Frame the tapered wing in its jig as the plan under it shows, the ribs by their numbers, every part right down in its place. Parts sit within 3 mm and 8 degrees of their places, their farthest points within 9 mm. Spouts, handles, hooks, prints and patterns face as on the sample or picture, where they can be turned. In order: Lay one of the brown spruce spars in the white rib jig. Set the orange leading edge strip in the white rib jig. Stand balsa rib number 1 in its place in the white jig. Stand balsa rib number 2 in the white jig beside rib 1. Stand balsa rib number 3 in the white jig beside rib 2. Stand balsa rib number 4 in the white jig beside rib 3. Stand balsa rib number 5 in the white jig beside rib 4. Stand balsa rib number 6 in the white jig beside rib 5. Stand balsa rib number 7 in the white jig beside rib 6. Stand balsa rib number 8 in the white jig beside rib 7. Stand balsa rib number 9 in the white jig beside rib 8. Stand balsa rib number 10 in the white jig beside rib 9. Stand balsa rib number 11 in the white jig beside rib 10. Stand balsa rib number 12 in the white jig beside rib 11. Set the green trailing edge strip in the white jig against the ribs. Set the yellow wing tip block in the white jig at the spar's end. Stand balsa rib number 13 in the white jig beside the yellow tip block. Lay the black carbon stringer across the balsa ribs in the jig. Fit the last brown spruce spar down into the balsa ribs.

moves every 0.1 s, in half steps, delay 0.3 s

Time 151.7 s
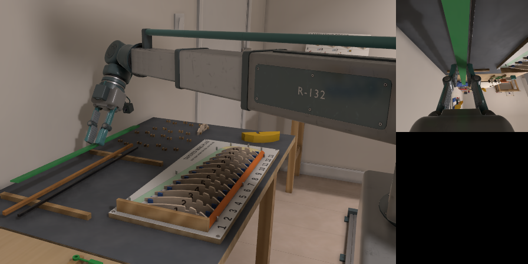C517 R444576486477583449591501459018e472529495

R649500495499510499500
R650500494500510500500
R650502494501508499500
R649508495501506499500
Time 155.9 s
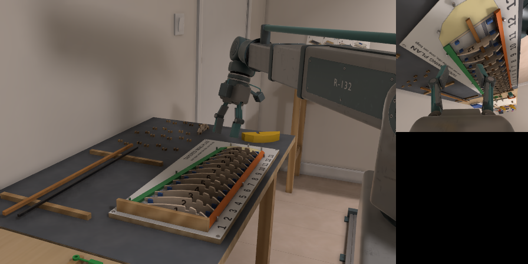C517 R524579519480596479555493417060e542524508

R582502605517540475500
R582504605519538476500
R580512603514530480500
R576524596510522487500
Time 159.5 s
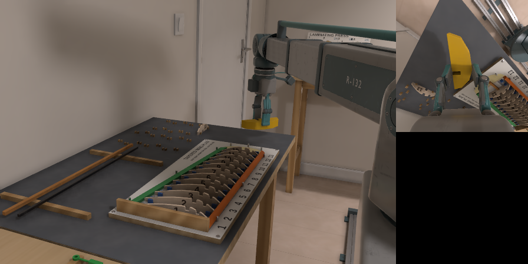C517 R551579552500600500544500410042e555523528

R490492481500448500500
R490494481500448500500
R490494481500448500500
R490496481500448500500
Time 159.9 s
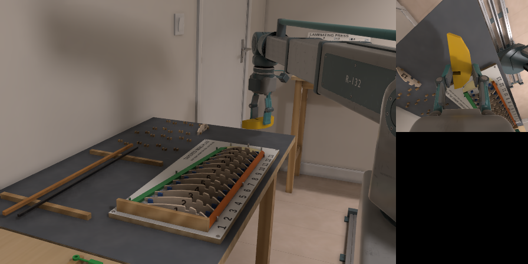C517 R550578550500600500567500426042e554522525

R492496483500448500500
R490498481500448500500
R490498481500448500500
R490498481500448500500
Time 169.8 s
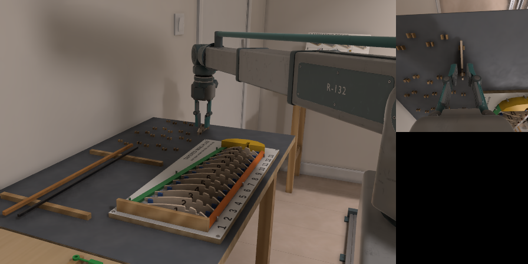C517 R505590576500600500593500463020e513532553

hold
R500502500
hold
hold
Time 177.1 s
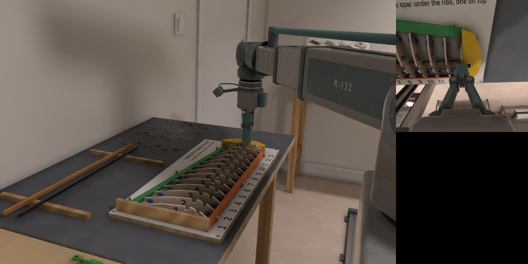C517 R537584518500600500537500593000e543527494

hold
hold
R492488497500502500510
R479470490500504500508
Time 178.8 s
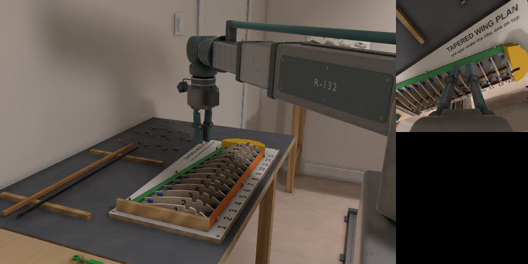C517 R501579500500600500581500558014e511523478

R399500450499552501500
R399500450499552501500
R399500450500552500500
R399500450501552501500
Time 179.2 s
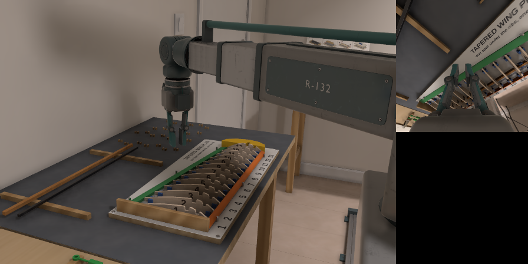C517 R485579492500600500594500533014e497523471

R400500449501552501500
R400500449501552501500
R398500449499552501500
R395502449499550501500
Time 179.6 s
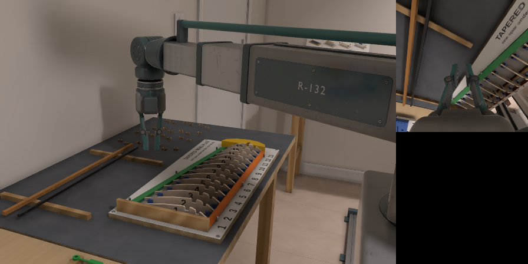C517 R469579485500600500600500505014e483523465

R393506447499548501500
R392518446500540500500
R396532447500528500500
R424546462
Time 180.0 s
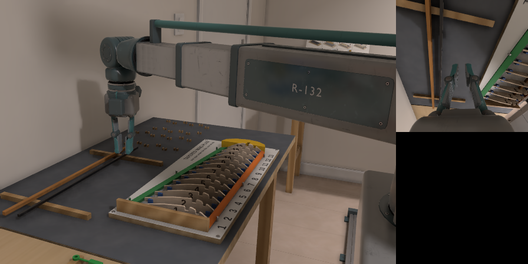C517 R453579477500600500597500478014e469523458

R457550478
R485536493
R496520499
hold
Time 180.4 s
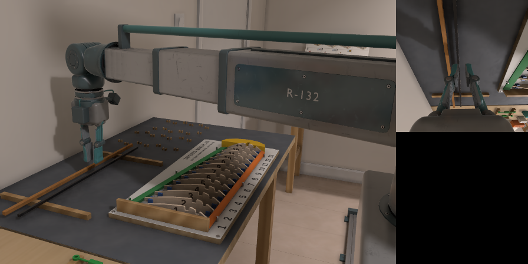C517 R438585469500600500593500463014e456528453

hold
hold
R500510500
R500520500500502500500
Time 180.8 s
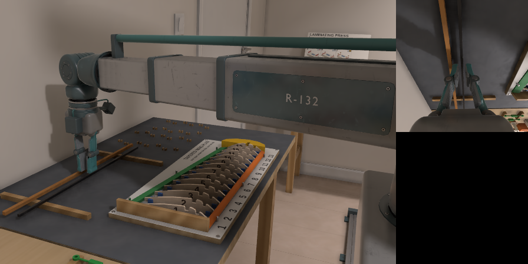C517 R437588469500600500593500463014e456530453

R500524500
R500522500
R500516500
hold
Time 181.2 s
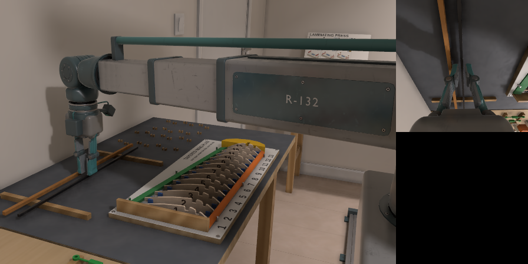C517 R437590469500600500593500462014e456532453

hold
R500500500500500500486
hold
hold
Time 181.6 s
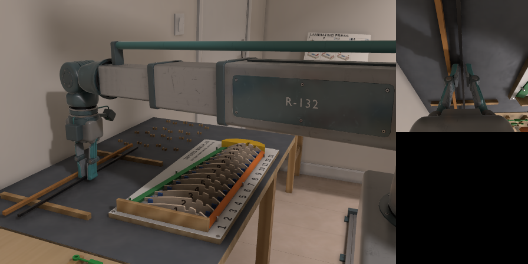C517 R437592469500600500593500462014e456534453

hold
hold
hold
R500498500
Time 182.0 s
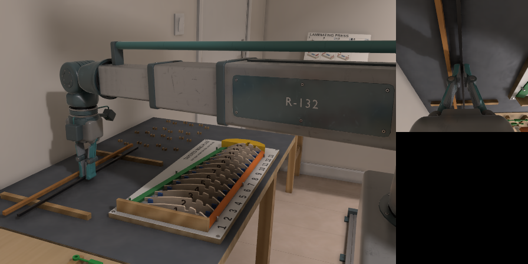C517 R437592469500600500593500462005e456534453

R500480500
R504456499
R524432499
R552418497
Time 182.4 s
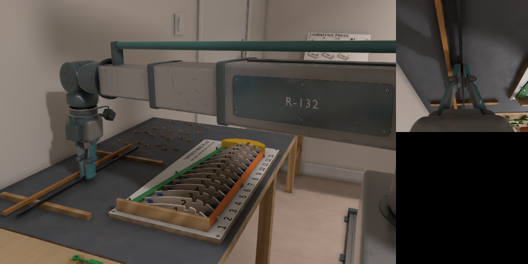C517 R437592469500600500593500462005e456533453

R586428494
R615450492
R632474492
R639488491
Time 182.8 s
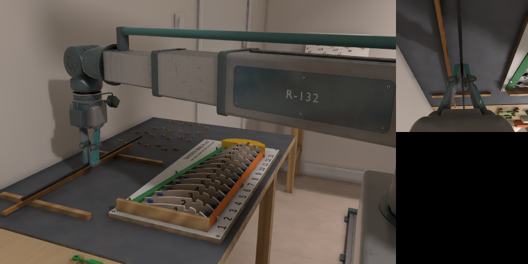C517 R443580468500600500592500462005e462524452

R642496491
R644498491
R644500491
R644500491
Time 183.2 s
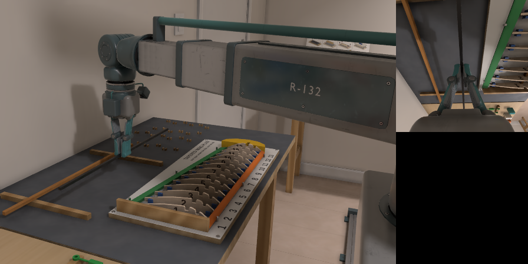C517 R464577467499600500593501462005e482521449

R643500490
R643500490
R644502491
R643504493
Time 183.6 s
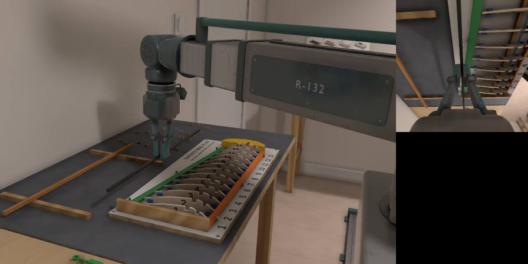C517 R487577466499600500593501462005e503521446

R639510491
R627518491
R591528493
R551536498
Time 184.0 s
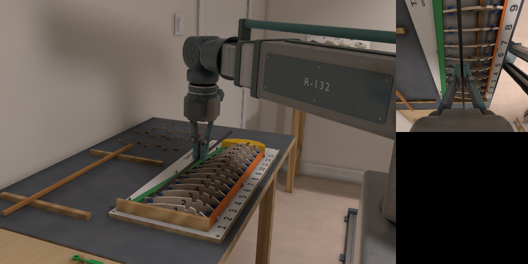C517 R509578464499600500593501462005e523521443

R520530500
hold
hold
hold
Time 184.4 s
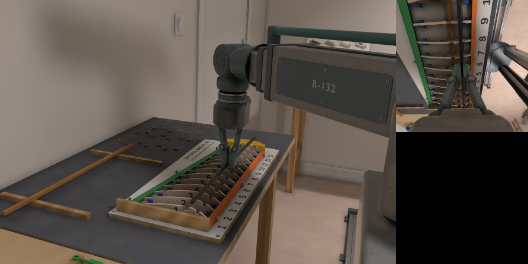C517 R521582464500600500593500462005e532525441

hold
R499510499
R499518499500498500500
R499522499
R499518499
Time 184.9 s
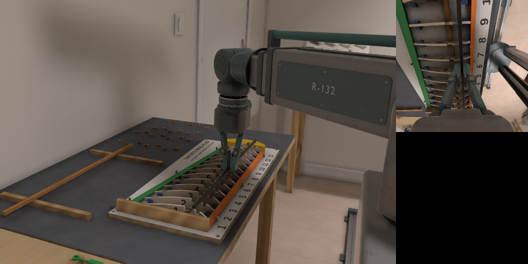C517 R521583464500600500593500462005e533526441

R499514499
R500512500
R500512500
R500512500
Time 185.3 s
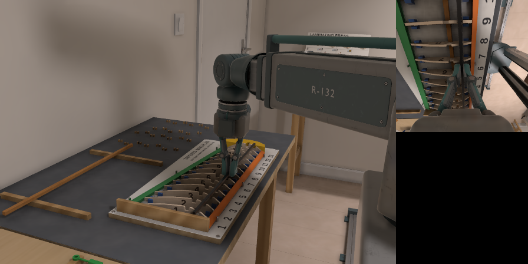C517 R521587463500600500593500463005e532528441

hold
hold
hold
R500502500500500500510
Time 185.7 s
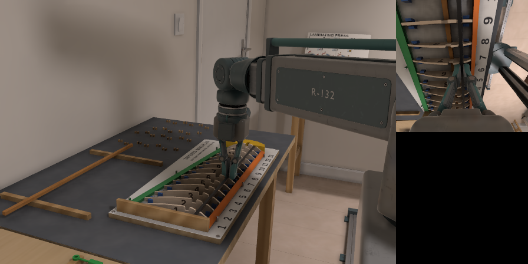C517 R521588463500600500593500463005e532530441

R500502500500500500507
hold
hold
hold
R500486500
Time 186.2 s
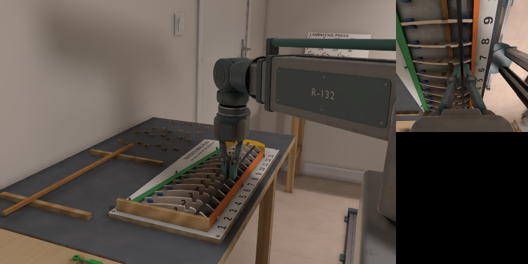C517 R521588463500600500593500463012e532530441

R500464500500500500511
R474450502
R435448505
R394462508
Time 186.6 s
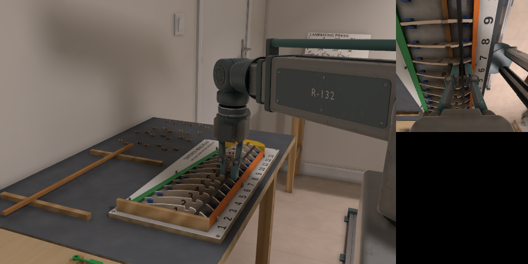C517 R521588463500600500593500463013e532529441

R367478509
R356490509
R351496510
R351498510499502501500
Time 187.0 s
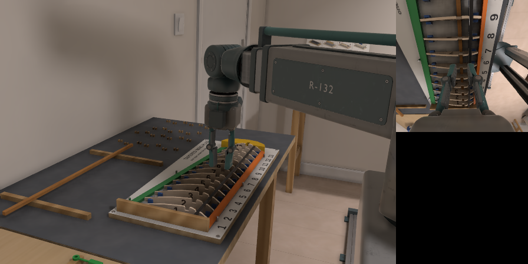C517 R510580464500600500593500463024e521523443

R351500510
R351500510
R350500509
R350500509
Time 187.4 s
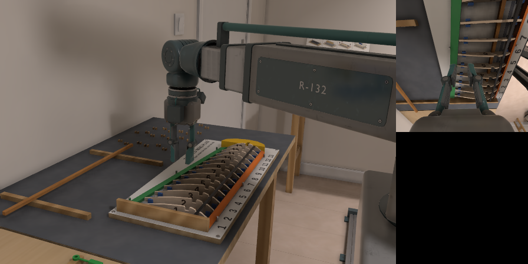C517 R487579466500600500593500462024e500523447

R350500509501500501500
R351500510
R351502510
R356512509
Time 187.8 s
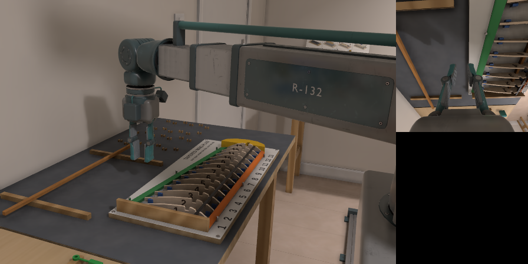C517 R464579467500600500592500462024e479523450

R361524509
R392538507
R435546505
R470542501
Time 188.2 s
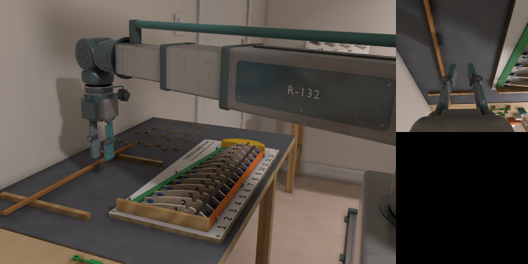C517 R441580469500600500592500462024e457524453

hold
hold
hold
hold
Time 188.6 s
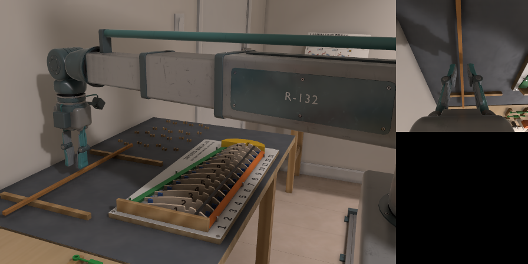C517 R430587469500600500592500462024e449529454

R500502500
R500510500
R500518500500502500500
R501522501
R501520501
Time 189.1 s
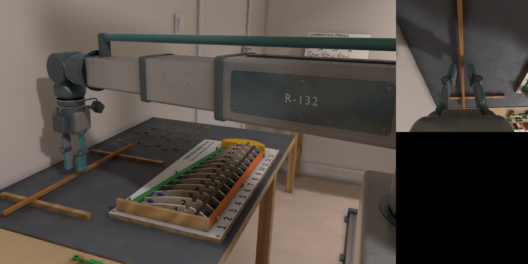C517 R429588469500600500592500462024e449530454

hold
R500508500
hold
R500502500500500500476
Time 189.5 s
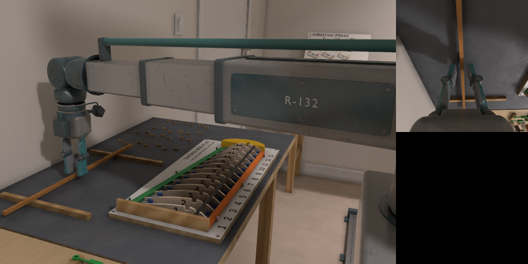C517 R430591470500600500592500461024e449533454

hold
hold
hold
hold
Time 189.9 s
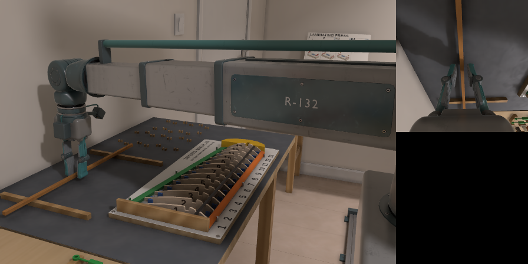C517 R430591470500600500592500461024e449533454

hold
R500496500
R500478500
R503454500
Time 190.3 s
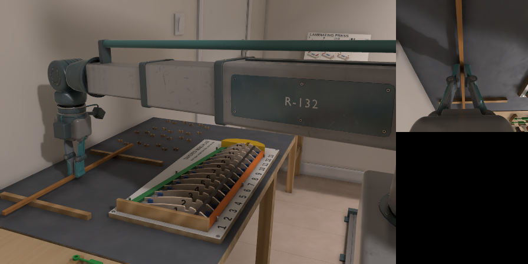C517 R430591470500600500592500461007e450533454

R524430499
R552416497
R591428496
R616448493
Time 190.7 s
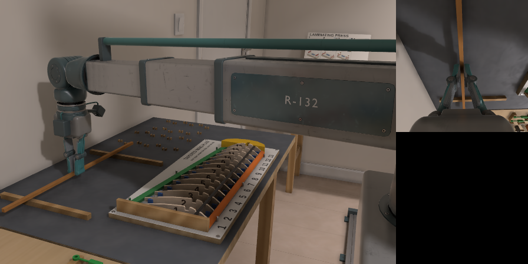C517 R430587470500600500592500461007e450528454

R634474492
R643488493
R646496493499498499500
R647500494
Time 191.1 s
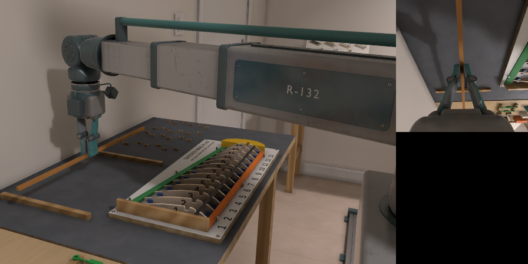C517 R443577469499600500592501461007e465520452

R647500494
R646500493
R646500493
R646500493
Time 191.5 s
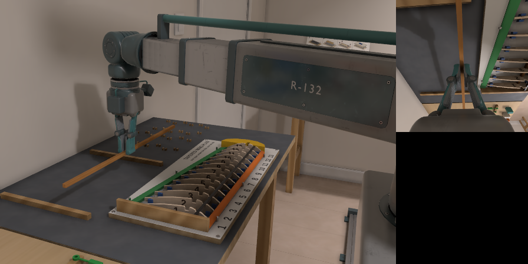C517 R466576468499600500592500462007e487520450

R646502493
R646502493
R643510493
R632518492
